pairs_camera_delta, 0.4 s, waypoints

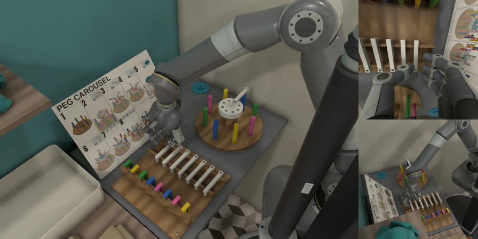R -47 68 1016, -4 65 76, -76 -51 40, 18, tips 0 -22 176, 30 19 178, 0 19 178, -30 19 178. Base. Camera 847, -4 -70 -71

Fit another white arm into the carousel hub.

position x=-2 y=+21 z=+25 rotation rx=+0.0 ry=+0.0 rz=-0.1 grip=+1 thumb thumb_x=+0 thumb_y=+0 thumb_z=+0 index index_x=+0 index_y=+0 index_z=+0 middle middle_x=+0 middle_y=+0 middle_z=+0 ring ring_x=+0 ring_y=+0 ring_z=+0 | base forward=+0 left=+0 turn_left=+0.0
